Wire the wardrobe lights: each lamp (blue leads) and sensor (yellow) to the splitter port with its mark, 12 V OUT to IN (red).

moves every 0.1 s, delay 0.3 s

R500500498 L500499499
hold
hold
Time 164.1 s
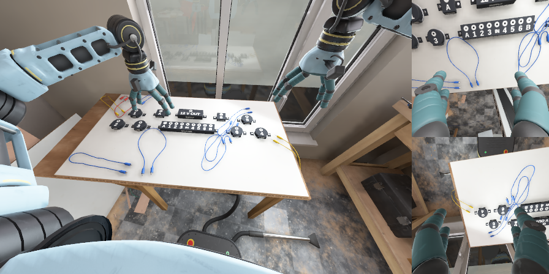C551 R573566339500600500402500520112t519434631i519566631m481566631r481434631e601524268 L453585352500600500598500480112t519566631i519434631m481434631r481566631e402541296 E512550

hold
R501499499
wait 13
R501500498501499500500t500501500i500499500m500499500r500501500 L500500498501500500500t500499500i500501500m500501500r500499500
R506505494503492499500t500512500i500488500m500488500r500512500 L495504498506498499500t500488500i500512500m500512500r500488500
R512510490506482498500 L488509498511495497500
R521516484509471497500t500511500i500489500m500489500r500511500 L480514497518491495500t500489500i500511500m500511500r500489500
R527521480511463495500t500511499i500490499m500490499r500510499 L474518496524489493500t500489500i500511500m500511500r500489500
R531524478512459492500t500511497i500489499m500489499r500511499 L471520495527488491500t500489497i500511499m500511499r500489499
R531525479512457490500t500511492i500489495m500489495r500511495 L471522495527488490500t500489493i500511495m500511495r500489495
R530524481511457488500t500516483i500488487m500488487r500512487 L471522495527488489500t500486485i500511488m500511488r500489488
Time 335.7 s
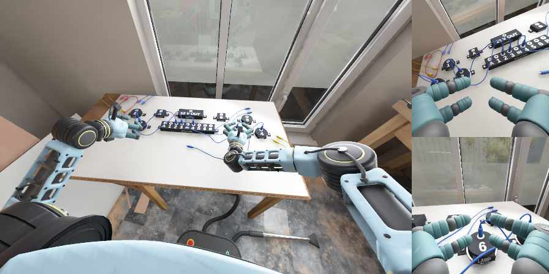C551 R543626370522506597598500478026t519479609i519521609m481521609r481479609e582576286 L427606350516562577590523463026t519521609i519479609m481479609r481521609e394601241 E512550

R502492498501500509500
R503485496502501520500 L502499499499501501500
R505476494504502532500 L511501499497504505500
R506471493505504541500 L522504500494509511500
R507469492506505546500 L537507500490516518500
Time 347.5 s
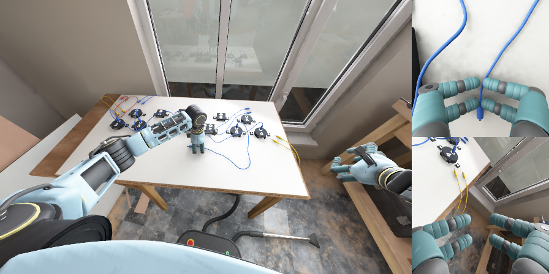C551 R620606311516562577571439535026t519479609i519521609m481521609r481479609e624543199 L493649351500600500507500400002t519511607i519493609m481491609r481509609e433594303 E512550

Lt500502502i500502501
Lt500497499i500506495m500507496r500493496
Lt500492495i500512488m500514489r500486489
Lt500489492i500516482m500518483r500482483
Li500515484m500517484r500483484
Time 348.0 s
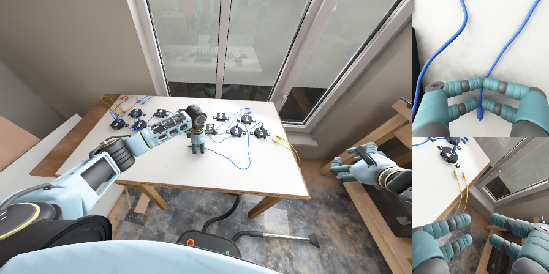C551 R619606311516562577571439535026t519479609i519521609m481521609r481479609e624543199 L493649351501600500507500400000t519511606i519498608m481491608r481509608e433594303 E512550

L498501500t500492496i500512488m500513490r500487490
L498499500i500511489m500512491r500488491
L498498500i500512489
L498497500t500493497i500510490m500511492r500489492
R499499499 L499494499t500493496i500511489m500512491r500488491
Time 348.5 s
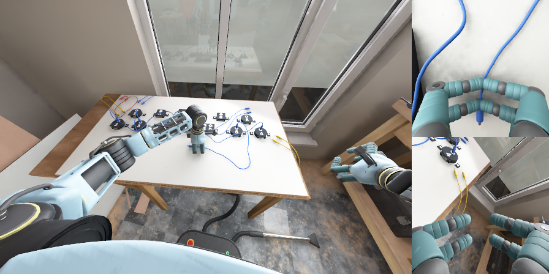C551 R619606311516562577571439535026t519479609i519521609m481521609r481479609e624543199 L493649351500600500507500400000t519509605i519499607m481494606r481506606e433594303 E512550

L499490499i500512488
L499485499t500492495i500513488m500513489r500487489
L499481499i500513487m500514488r500486488
L499477499i500514487
L499477500t500491494i500514486m500515487r500485487
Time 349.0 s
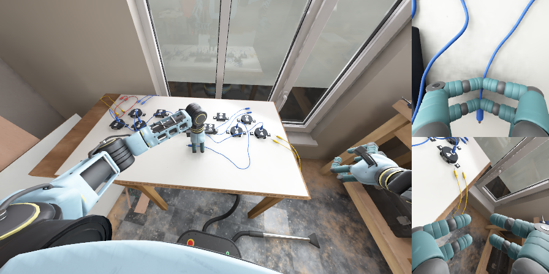C551 R619606310516562577571439535026t519479609i519521609m481521609r481479609e624543198 L493647351500600500507500400000t519509606i519499608m481494607r481506607e433594303 E512550

L499484499i500515485m500515486r500485486
L499492499t500490493i500515484r500484485
Li500516484m500516485
Li500516483m500517484r500483484
Lt500489492i500517482
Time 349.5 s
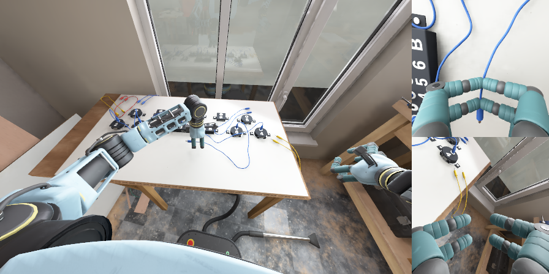C551 R620606310516562577571439535026t519479609i519521609m481521609r481479609e624543198 L493639351500600500507500400000t519509606i519499608m481494608r481506608e432591304 E512550

hold
Lm500517483r500483483
hold
L499499499501503500500
L499496499503510500500e495495501
L499493498506520499500
L500490497509531499500
L499489496512539500500
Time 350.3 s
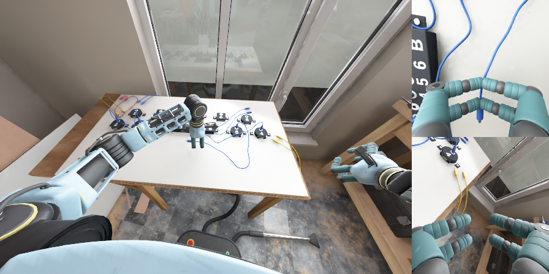C551 R619606310516562577571439535026t519479609i519521609m481521609r481479609e624543198 L493638351500600501505501400000t519508606i519499608m481494608r481506608e432591304 E512550

L498488496513543502500
L497488496514544504500
L496488497515544506500
L496489498515543508500
L495489499516543509500
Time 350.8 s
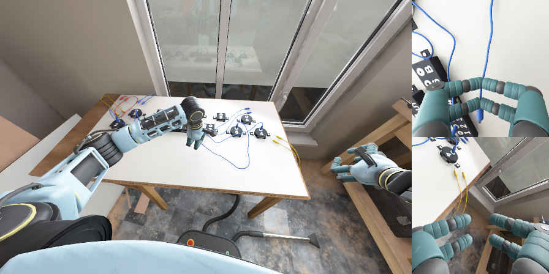C551 R620606310516562577571439535026t519479609i519521609m481521609r481479609e624543198 L493634350503599516454516413000t519508606i519499608m481494608r481506608e425588304 E512550

L494490500516542511500
L493489501516541513500e482485498
L494489502516541515500e483484498
L494489503517540516500
L494489504517539518500
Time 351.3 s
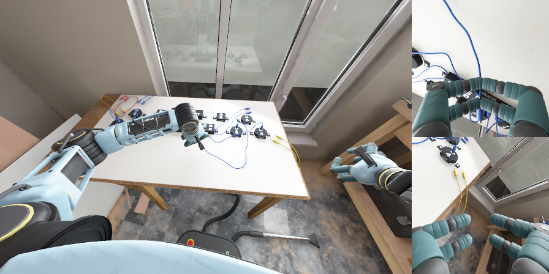C551 R620606310516562577571439535026t519479609i519521609m481521609r481479609e624543198 L491629350508592538406520472000t519508606i519499608m481494608r481506608e415583302 E512550

L493488505518538519500
L494488506518537521500
L495490509519536522500
L497493512519535524500
L499494515520534525500
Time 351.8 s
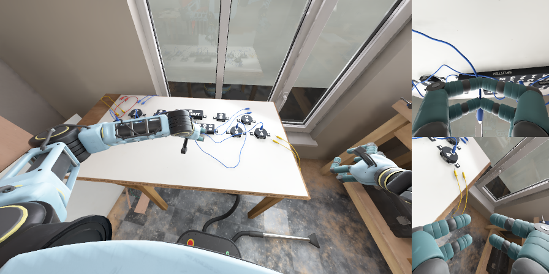C551 R620606310516562577571439535026t519479609i519521609m481521609r481479609e624543199 L488624353513582556406491534000t519508606i519499608m481494608r481506608e408577300 E512550

L499495517520532527500
L500494518521531528500
L501493517521530529500
L502492517521529530500
L503492516521527531500e504489506
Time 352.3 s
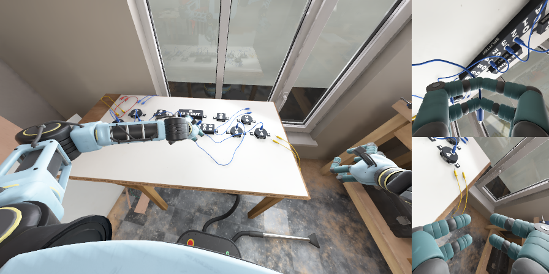C551 R620606310516562577571439535026t519479609i519521609m481521609r481479609e624543199 L488621359515570570442449563000t519508606i519499608m481494608r481506608e406574300 E512550

L504492516521525533500
L505491516522523534500
L506490515522522535500
L506490514522521535500
L507490513522519536500
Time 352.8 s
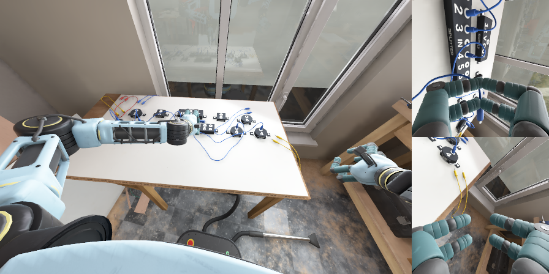C551 R620606310516562577571439535026t519479609i519521609m481521609r481479609e624543198 L490617369518551584510414551000t519508606i519499608m481494608r481506608e408569303 E512550

L508490512523517536500
L509490511523515537500
L509491511523514538500
L510491510523512539500e519488511
L510492509523510539500
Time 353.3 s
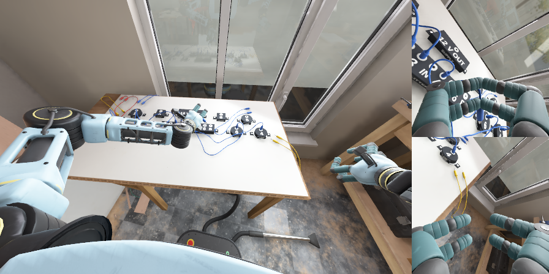C551 R620606310516562577571439535026t519479609i519521609m481521609r481479609e624543198 L493612375521534592562423515000t519508606i519499608m481494608r481506608e412566306 E512550

L510493509523508539500
L510500510521506537500
L510519514517503530500
L508535516512502520500
L506539515506501510500
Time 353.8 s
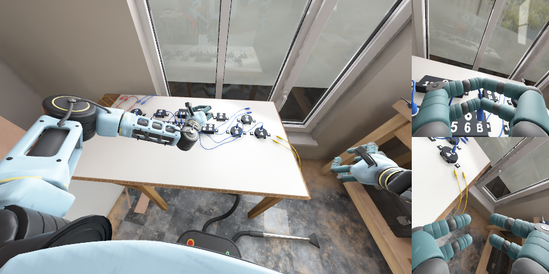C551 R619606310516562577571439535026t519479609i519521609m481521609r481479609e624543198 L498609379522513597595474482000t519508606i519499608m481494608r481506608e421562310 E512550

L502532510
L500519505
hold
hold
hold
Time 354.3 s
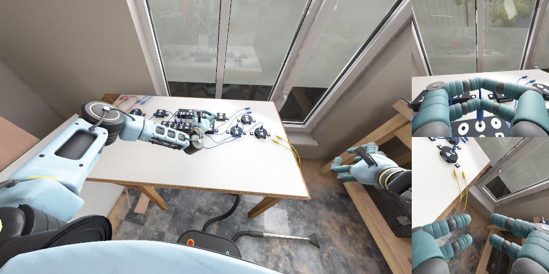C551 R619606310516562577571439535026t519479609i519521609m481521609r481479609e624543198 L501622386522505597597501478000t519508606i519499608m481494608r481506608e433570313 E512550

L500504500
L500507501
L500508502
L500507502
L500506502
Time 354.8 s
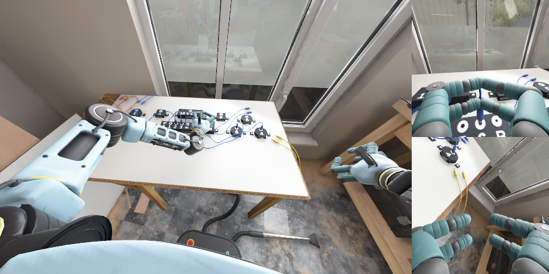C551 R620606310516562577571439535026t519479609i519521609m481521609r481479609e624543198 L501623386522505597598500478000t519508606i519499608m481494608r481506608e434571313 E512550

L500505502
L499504501
L499504500
L498504498
L498503496
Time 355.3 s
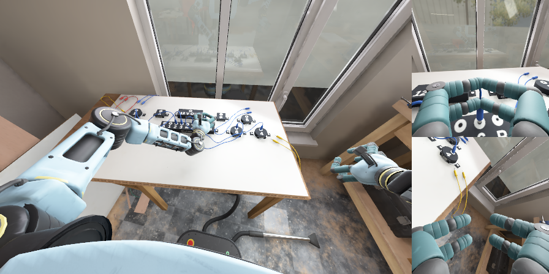C551 R619606310516562577571439535026t519479609i519521609m481521609r481479609e624543198 L502626388522505597598500478000t519508606i519499608m481494608r481506608e436573312 E512550

L497503495
L497503494
L496503493
L496503492
hold
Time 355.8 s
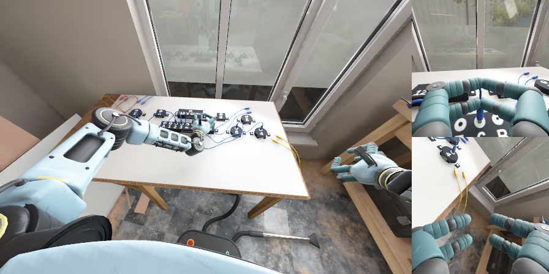C551 R619606311516562577571439535026t519479609i519521609m481521609r481479609e624543199 L502627388522505597598500478000t519508606i519499608m481494608r481506608e436574313 E512550

Lr500482482
hold
hold
L499504496
L498505496m500518482
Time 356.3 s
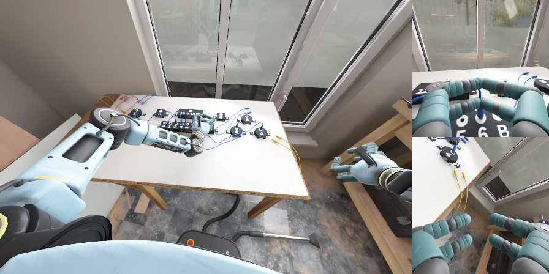C551 R619606310516562577571439535026t519479609i519521609m481521609r481479609e624543198 L501627386522505597598500478000t519508606i519499608m481494608r481506608e435573312 E512550

L498508496
L498511496
L498513496
L498514497
L498511498
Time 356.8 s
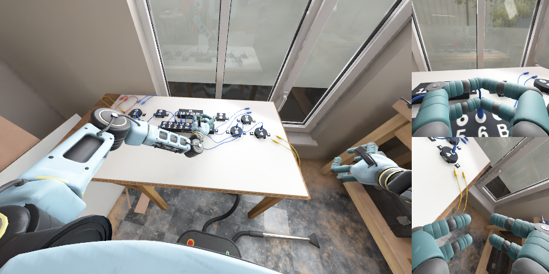C551 R619606311516562577571439535026t519479609i519521609m481521609r481479609e624543199 L501627386522504597598500478000t519508606i519499608m481494609r481506609e435574313 E512550

hold
hold
hold
L498505498
L498499498
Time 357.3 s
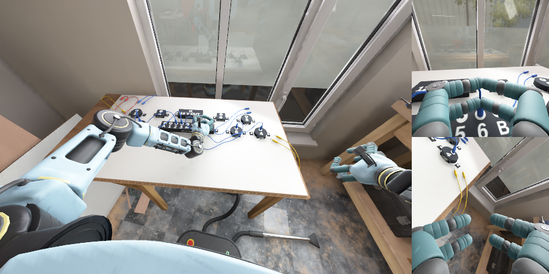C551 R619606311516562577571439535026t519479609i519521609m481521609r481479609e624543200 L501628387522504597598500478000t519508606i519499608m481494609r481506609e436575313 E512550

L498498499t500493495i500511488m500513487r500487487
Lt500501500i500498497m500501495r500499495
Lt500506503i500488501m500492500r500508500
Lt500507503i500487501m500490500r500509500
Lr500509502
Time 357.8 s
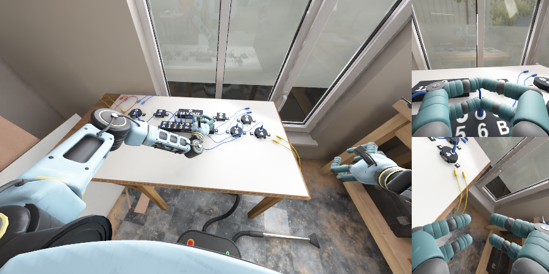C551 R619606311516562577571439535026t519479609i519521609m481521609r481479609e624543198 L501628385522506597598500478000t519508606i519498608m481494609r481506609e435574312 E512550

Lm500495501r500504501
Lm500499500
L499499498t500503500i500496500m500497500r500503500
L498499495i500497500
L497498491t500505500i500495500m500495500r500506500
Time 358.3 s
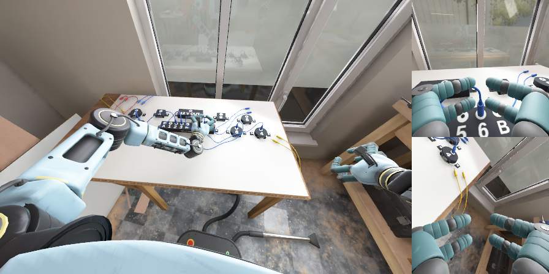C551 R619606310516562577571439535026t519479609i519521609m481521609r481479609e624543198 L501628385522506597598500478014t519515609i519485609m481485609r481515609e435574312 E512550

L495497483t500504500i500496500r500504500
L494495477
L493493473
L493492475
L495494483
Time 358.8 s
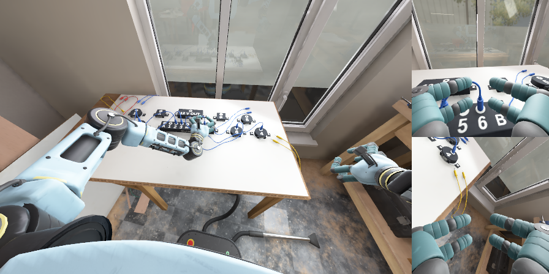C551 R619606310516562577571439535026t519479609i519521609m481521609r481479609e624543198 L500627381522506597597500478024t519520609i519480609m481480609r481520609e433573312 E512550

L497496492
hold
hold
L499500499
hold
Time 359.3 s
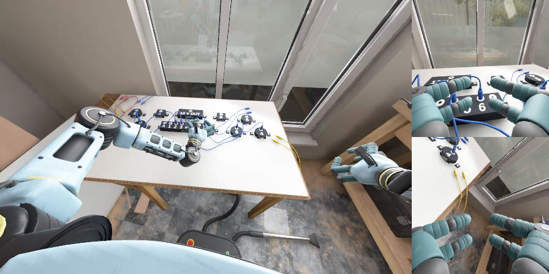C551 R620606310516562577571439535026t519479609i519521609m481521609r481479609e624543198 L498625374522506597597500478026t519521609i519479609m481479609r481521609e429572311 E512550

hold
L499500499
hold
L499500499
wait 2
L499489499
L499476499
L499460499
L499449500
L499442500
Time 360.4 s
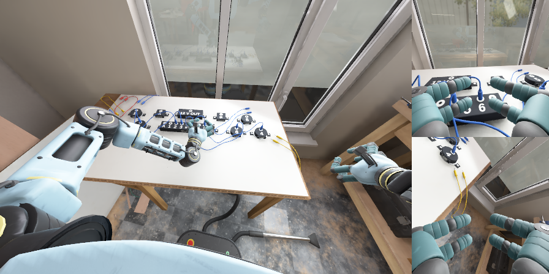C551 R619606310516562577571439535026t519479609i519521609m481521609r481479609e624543198 L498622373522506597598500478026t519521609i519479609m481479609r481521609e427570311 E512550

L499440500
L499441499
L499443499
L499452499
L499464500e493481496
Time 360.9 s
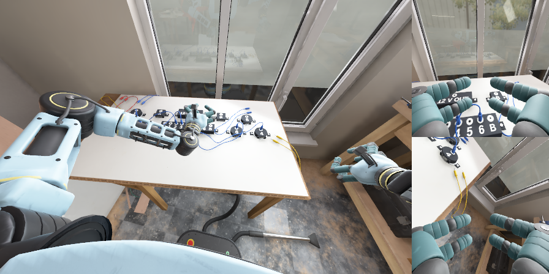C551 R620606310516562577571439535026t519479609i519521609m481521609r481479609e624543198 L498597373522506597597500478026t519521609i519479609m481479609r481521609e419557310 E512550

L499480500
L499491500
hold
L499499499
hold
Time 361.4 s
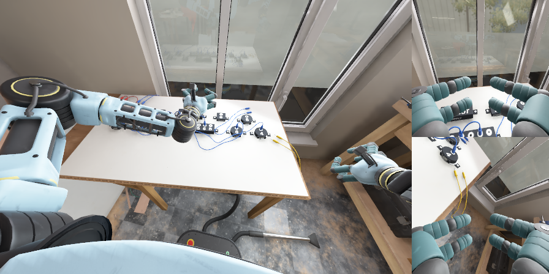C551 R620606310516562577571439535026t519479609i519521609m481521609r481479609e624543198 L498583373522506597597500478026t519521609i519479609m481479609r481521609e416550309 E512550

hold
L500500498500500498500
L502502497497500494500
L506504494494500487500
L510506492490500479500
L513508489486499471500
Re501501500 L515510486482498463500e500524501
L516511484478497455500e499530499
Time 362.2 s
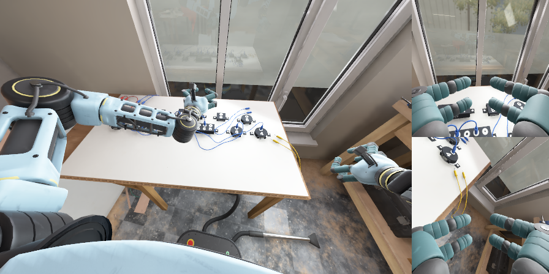C551 R620606310516562577571439535026t519479609i519521609m481521609r481479609e624543198 L500584372523508597597489478026t519521609i519479609m481479609r481521609e417552309 E512550

L516511482475495448500e498535497
L515510482471492443500e498537495
L512509483468488438500e498538493
L508507485464484433500e496541489
L502506487462480429500e495542485
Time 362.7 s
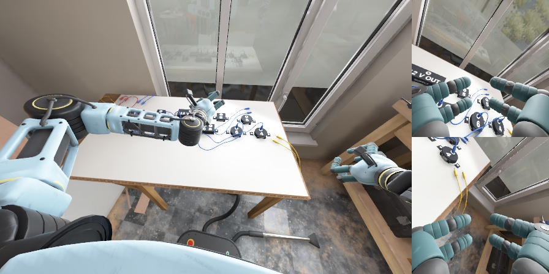C551 R620606310516562577571439535026t519479609i519521609m481521609r481479609e624543198 L507589366528522594569428496026t519521609i519479609m481479609r481521609e417565308 E512550

L494506490460475426500e493544480
L486506493458470425500e491543476
L478506497456466424500e490543471
L469507500456462424500e488541466
L460509502456458426500e487538462
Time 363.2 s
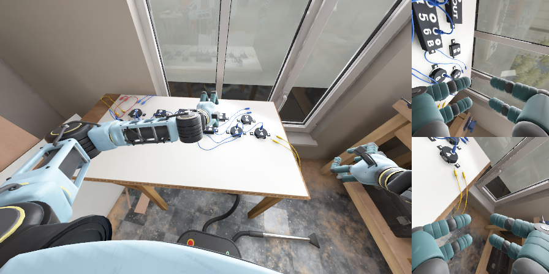C551 R619606310516562577571439535026t519479609i519521609m481521609r481479609e624543198 L510593360535538585478415547026t519521609i519479609m481479609r481521609e415580303 E512550

L451511504457455428500e486533458
L443513504458452431500e485529456
L437514503461451434500e484524453
L432515500464450437500e483519452
L430515497467450441500e483514452
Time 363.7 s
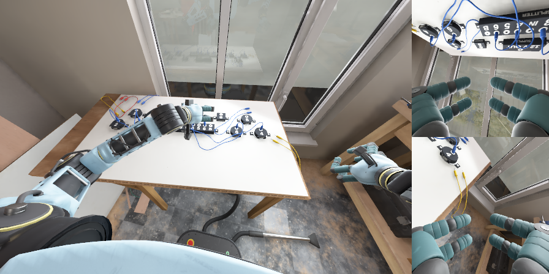C551 R620606310516562577571439535026t519479609i519521609m481521609r481479609e624543198 L494597360540551576410540520026t519521609i519479609m481479609r481521609e408600284 E512550

L429514494470451446500e484509453
L430512492474452451500e486504456
L433510490477455456500e486499458
L438508487481458460500e487496462
L443505486484462465500e488493465
